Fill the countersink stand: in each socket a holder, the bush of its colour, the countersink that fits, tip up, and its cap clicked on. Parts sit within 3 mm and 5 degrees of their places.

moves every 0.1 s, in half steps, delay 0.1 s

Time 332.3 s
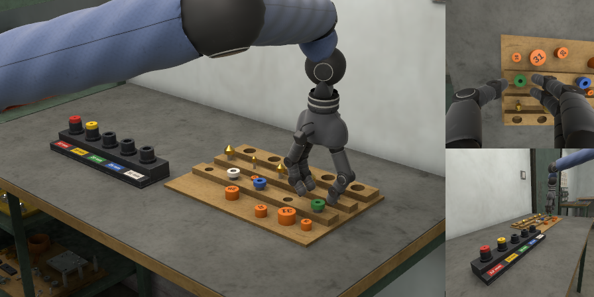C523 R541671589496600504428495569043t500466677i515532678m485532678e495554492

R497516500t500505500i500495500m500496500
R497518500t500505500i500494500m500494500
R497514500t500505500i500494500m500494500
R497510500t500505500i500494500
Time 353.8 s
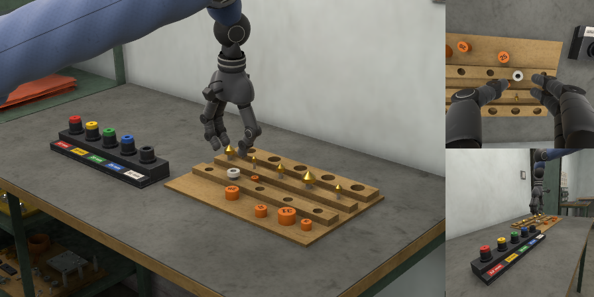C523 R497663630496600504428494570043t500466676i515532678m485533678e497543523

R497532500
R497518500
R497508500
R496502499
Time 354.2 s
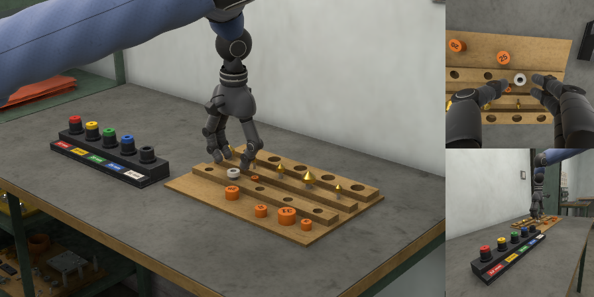C523 R498670630496600504428494570043t500466676i515532678m485533678e498546525

hold
R497498500
hold
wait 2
R497502500t500504500i500496500m500495500
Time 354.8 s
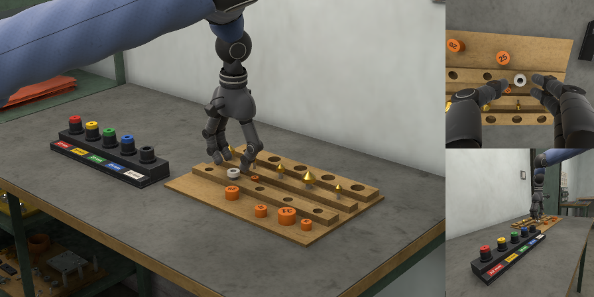C523 R498671630496600504428494570043t500466676i515532678m485533678e498546525

R498510499
R498516499t500504500m500495500
R497520500t500504500i500496500m500495500
R497516500t500504500i500496500m500495500
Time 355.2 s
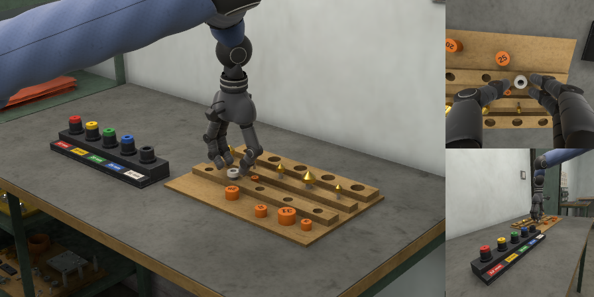C523 R498674630496600504428494570035t500470676i515528677m485528678e499548525

R497510500t500504500m500495500
R497504500t500504500i500496500m500495500
R497502500t500504500i500496500m500495500
Rt500504500m500495500
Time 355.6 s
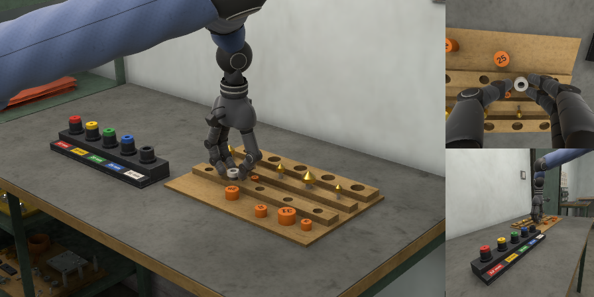C523 R498676630496600504428494570025t500475676i515524677m485522678e500549526

Rt500504500i500496500m500495500
Rt500499501i500496501m500501500
Rt500499500i500500501
Rt500510496i500494498m500491497
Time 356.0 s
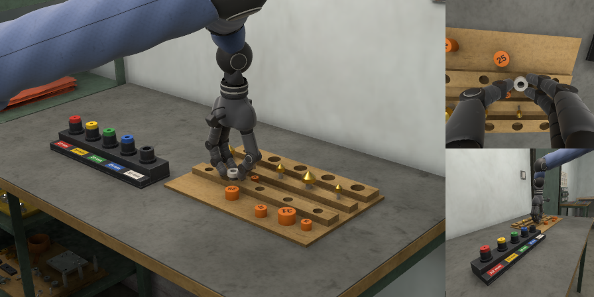C523 R498676630496600504428494570021t500476677i515521678m485520678e500550526

R497492500t500520492i500488495m500484494
R497484500t500514495i500490496m500488496
R494464501t500514495i500489496m500488496
R488444503t500517493i500487495m500486495e490472497
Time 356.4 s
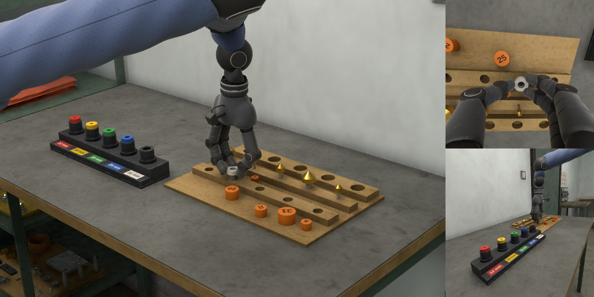C523 R498674630496600504428494570017t500479676i515520678m485518678e500549525

R474428508501500498500t500520492i500484494m500484494e486462499
R458422515t500523490i500482493m500482493
R437430522502500497500t500525488i500480491m500480491
R420448529504500495500t500526488i500479491m500479491
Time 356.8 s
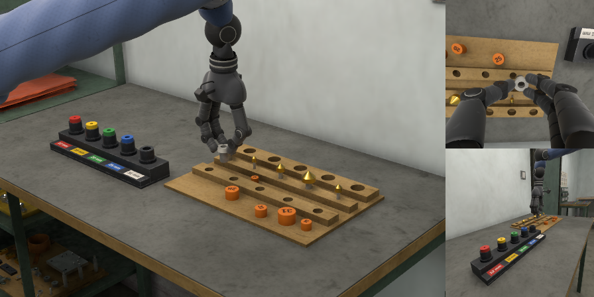C523 R492660632497600505428494570016t500480676i515520678m485518677e497542524

R405470535504498495500e492478534
R397486539504498495500e492482547
R393494541505500496500e493486552
R394496539505500496500e494492556
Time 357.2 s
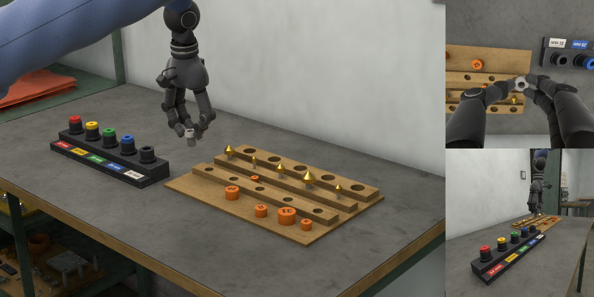C523 R472655640502600508428495569016t500480675i515519677m485517677e494536531

R401496537504500498500e494492556
R410498532504500498500e491492554
R428498525504500498500e493494542
R445500519e497500533
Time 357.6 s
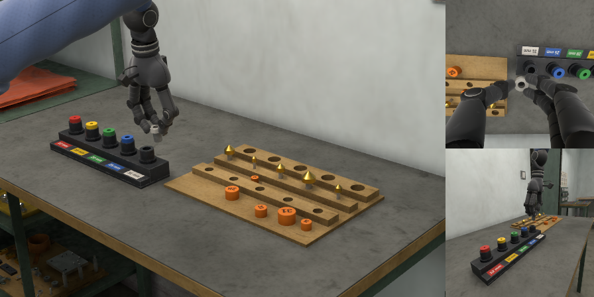C523 R452655647505599511428495569016t500480675i515519677m485517677e492532545

R469506511e503508520
R484510505502498501500e504510508
R493510502
R496508502
